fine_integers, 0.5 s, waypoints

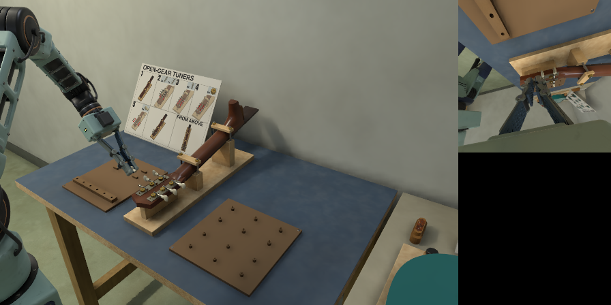R 450 215 122, 7 -68 -73, 100 10 0, 7. Base. Camera -5 -602 672, 64 59 -50, 67 -74 -2
44997,21452,12241,16770,18499,-6627,729,0,0,0

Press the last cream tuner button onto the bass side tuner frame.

43981,20711,8534,15845,17455,-7620,36,-4,4,0
